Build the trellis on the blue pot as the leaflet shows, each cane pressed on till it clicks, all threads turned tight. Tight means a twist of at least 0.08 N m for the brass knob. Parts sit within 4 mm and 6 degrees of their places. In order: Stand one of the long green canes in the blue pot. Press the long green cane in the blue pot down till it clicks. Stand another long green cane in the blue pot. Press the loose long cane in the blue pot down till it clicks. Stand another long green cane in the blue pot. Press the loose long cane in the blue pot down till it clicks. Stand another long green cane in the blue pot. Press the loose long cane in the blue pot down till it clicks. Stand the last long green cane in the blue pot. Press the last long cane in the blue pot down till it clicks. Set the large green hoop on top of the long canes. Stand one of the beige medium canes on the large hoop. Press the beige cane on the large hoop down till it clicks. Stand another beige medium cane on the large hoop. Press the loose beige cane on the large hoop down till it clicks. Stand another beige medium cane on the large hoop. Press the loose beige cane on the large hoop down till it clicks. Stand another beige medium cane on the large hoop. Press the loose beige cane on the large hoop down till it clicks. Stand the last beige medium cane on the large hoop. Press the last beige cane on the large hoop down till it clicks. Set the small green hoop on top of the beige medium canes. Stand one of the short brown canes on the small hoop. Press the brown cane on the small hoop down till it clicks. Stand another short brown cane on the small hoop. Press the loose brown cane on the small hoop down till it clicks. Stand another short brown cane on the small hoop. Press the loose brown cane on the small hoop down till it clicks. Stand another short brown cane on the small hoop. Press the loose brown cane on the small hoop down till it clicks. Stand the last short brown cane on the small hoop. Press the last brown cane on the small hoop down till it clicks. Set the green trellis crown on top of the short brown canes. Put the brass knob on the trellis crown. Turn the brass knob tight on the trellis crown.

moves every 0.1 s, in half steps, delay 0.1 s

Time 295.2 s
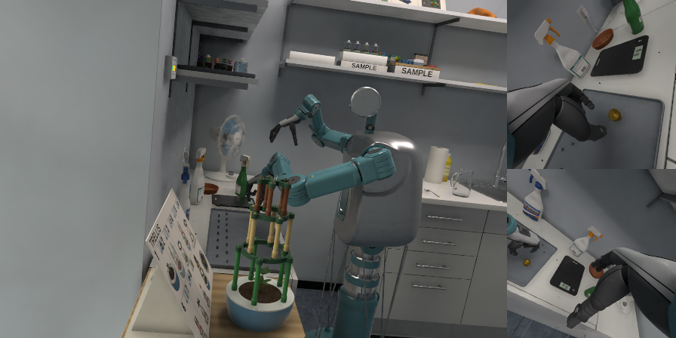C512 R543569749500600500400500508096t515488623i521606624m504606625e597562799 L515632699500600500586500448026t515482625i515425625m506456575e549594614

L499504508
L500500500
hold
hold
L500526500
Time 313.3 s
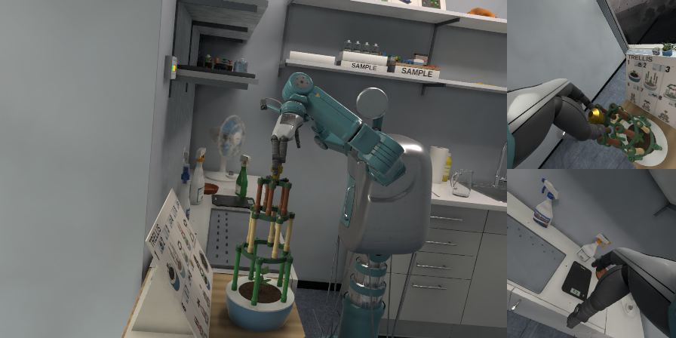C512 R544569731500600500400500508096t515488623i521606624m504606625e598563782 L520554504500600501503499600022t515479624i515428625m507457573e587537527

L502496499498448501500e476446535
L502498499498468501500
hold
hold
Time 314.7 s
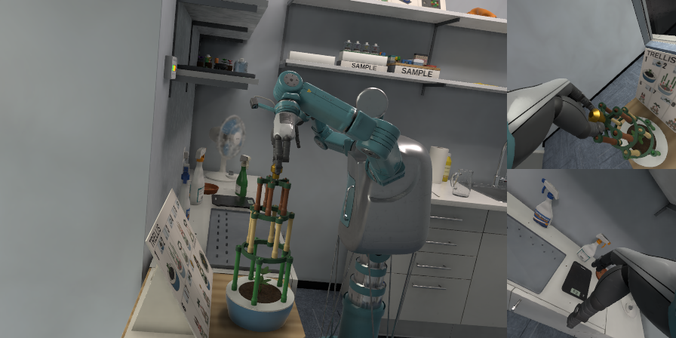C512 R545569731500600500400500508096t515488623i521606624m504606625e598563782 L520554504500600500499500600015t515474624i515433626m507456574e588532529

L502500499501604502500m500500497
L500500500500606500500m500500497e540556473
L500500500500606500500m500500497
L502500499500606500500m500500497
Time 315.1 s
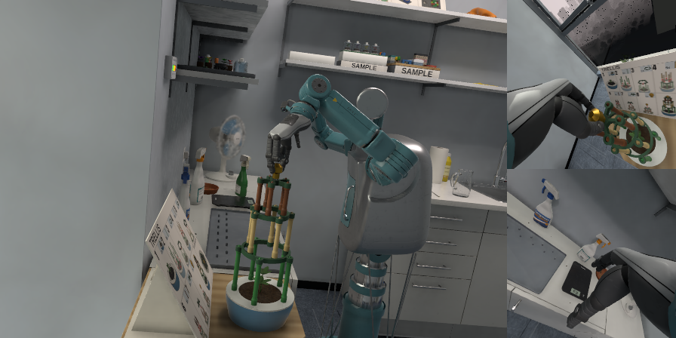C512 R545569731500600500400500508096t515488623i521606624m504606625e598563782 L520554504500600500574500567013t515473624i515434625m507456569e599547520

L502500499500606500500
L500500500500606500500m500500497
L500500500500606500500
L500498500498586501500m500500497
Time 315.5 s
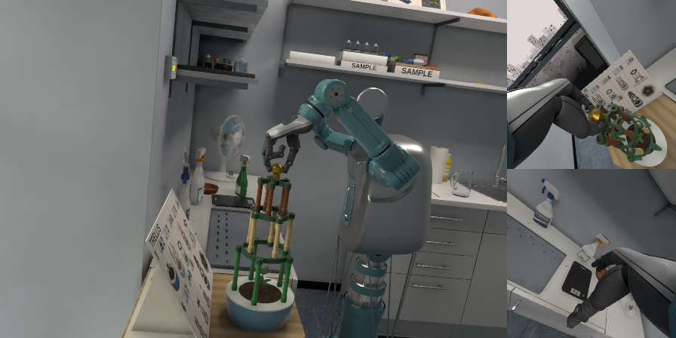C512 R545569731500600500400500508096t515488623i521606624m504606625e598563782 L520554504501600501600499496013t515473624i515434625m507456566e597545521

L500498500500554503500
L500500500500526500500
Lm500499499
hold
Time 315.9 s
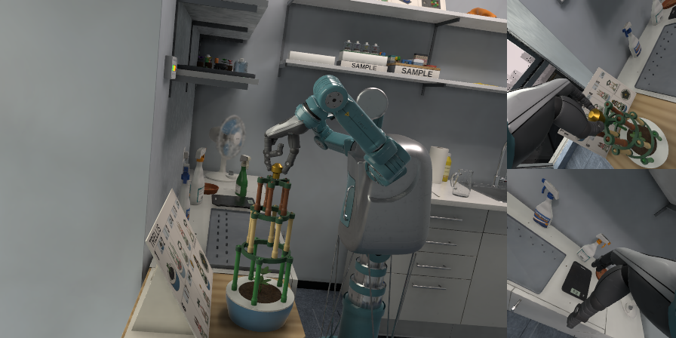C512 R545569731500600500400500508096t515488623i521606624m504606625e598563782 L520554504500600501593500462013t515473624i515434625m507456564e593542523

hold
L500500500498496501500t501488497i502512497
L500500500498490501500t500496499i500504499
L500500500500478500500t500501500i500499500
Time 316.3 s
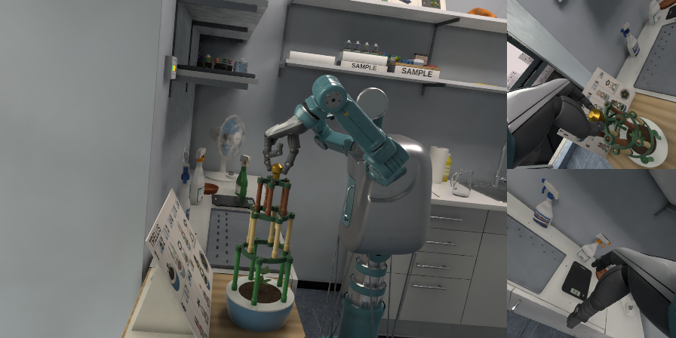C512 R545569731500600500400500508096t515488623i521606624m504606625e598563782 L520554504500600500593500464014t515473624i515434625m507455563e594543523

L500500500500464500500t500501500i500499500
L500500500500436500500t500502500i500499500
L500500500500410500500t500502500i500498500
L501500502500396500500t500504500i500496500
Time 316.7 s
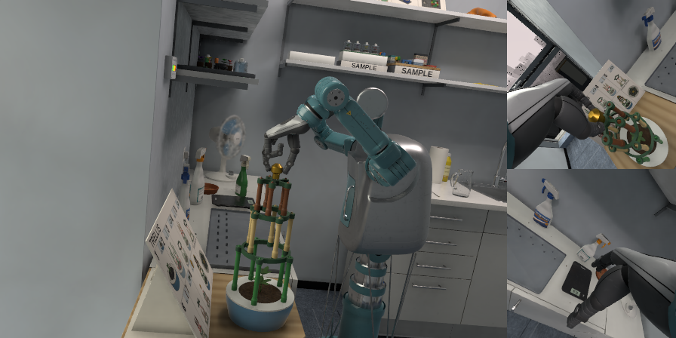C512 R545569731500600500400500508096t515488623i521606624m504606625e598563782 L520554504501600500600499499017t515475624i515432625m507455563e599548520

L500500500501394502500
L500500500501394502500m500501503
L500500500500394500500m500501506e472472513
L498500501500394500500
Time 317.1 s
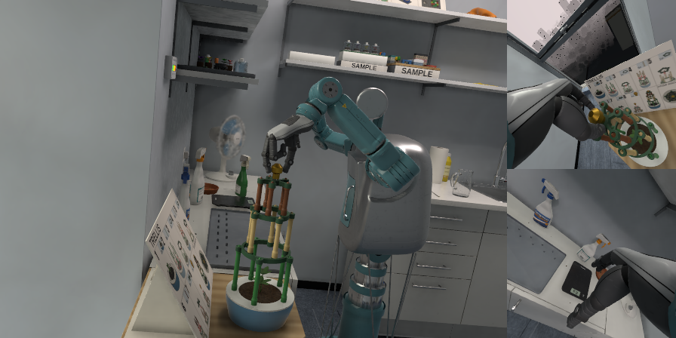C512 R545569731500600500400500508096t515488623i521606624m504606625e598563782 L521554504500600500573500569022t515479624i515428626m507456565e597546521

L498498501500396500500m499500506
L498502501500406500500m499500506e449458532
L498502501500420500500e459448535
L500498500500430500500e470438540
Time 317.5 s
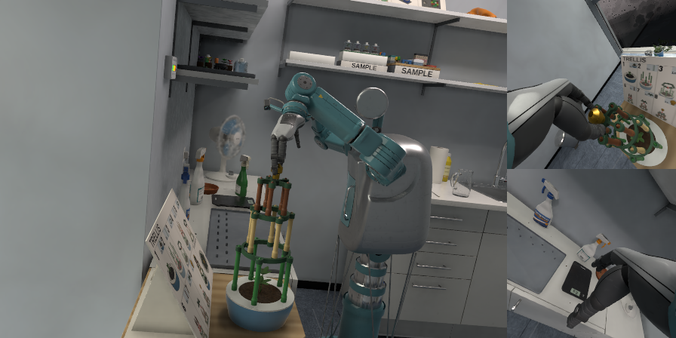C512 R544569731500600500400500508096t515488623i521606624m504606625e598563782 L520554504500600500510500600022t515479624i515428626m506457572e587537527

L502496499498448501500e478448534
L502498499498468501500
L500502497500486500500e494486512
L499500498
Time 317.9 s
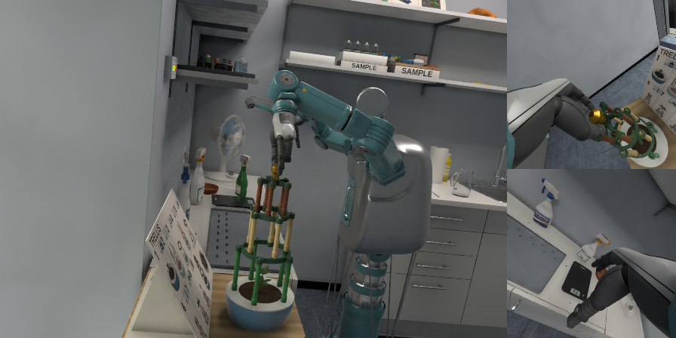C512 R545569731500600500400500508096t515488623i521606624m504606625e598563782 L520554504500600500476500597022t515479624i515427626m506457574e584530532

hold
hold
L500502500t500499500i500501500
L500502500500504500500t500494500i500506500
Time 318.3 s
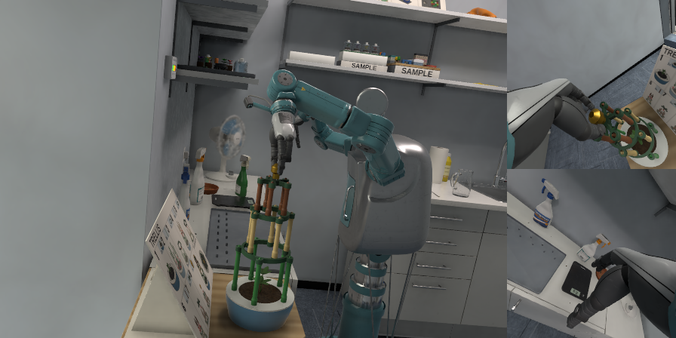C512 R545569731500600500400500508096t515488623i521606624m504606625e598563782 L520554504500600500476500597022t515479624i515427626m506457574e584529533

L500502500500510500500t500490500
L500500500500522500500t500495500i500506500
L500500500500536500500t500501500i500502500
L500502500500564500500t501495499i501509498e539544462
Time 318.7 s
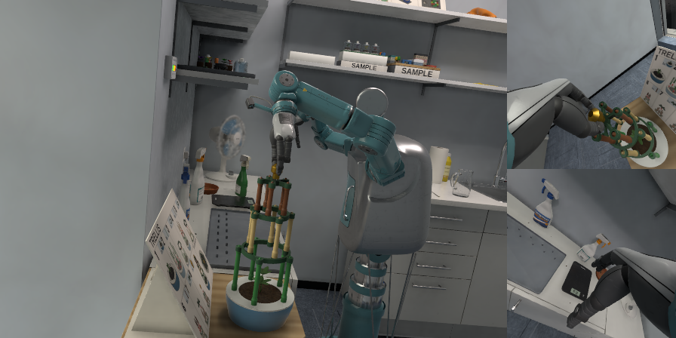C512 R545569731500600500400500508096t515488623i521606624m504606625e598563782 L520554504500600500487500599015t515473625i515431626m506457574e587531530

L500502500502590499500t501487497i502515496m500500497
L502500499501604502500t501481494i502519494
L500498500501606502500m500500497e545562467
L500498500500606500500t501481494i503519494m500500497
